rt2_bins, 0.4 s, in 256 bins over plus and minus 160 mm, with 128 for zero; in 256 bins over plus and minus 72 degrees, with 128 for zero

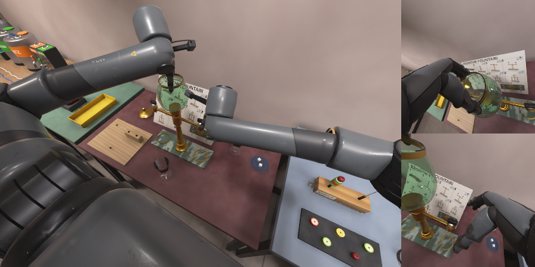R 506 245 341, -2 31 -95, 100 7 0, 96, tips 17 -12 122, 29 105 124, 6 106 125, -13 40 67. L 495 408 454, 0 0 -100, -75 -66 0, 84, tips 17 4 124, 28 -97 126, 6 -94 126, -14 -43 56. Camera 115 41 782, 53 33 -78, 53 -85 0

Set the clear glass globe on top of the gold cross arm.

0 127 152 105 128 129 129 78 128 140 129 126 115 128 128 115 128 128 128 128 128 128 128 128 128 128 73 128 128 128 128 128 128 128 128 128 128 128 128
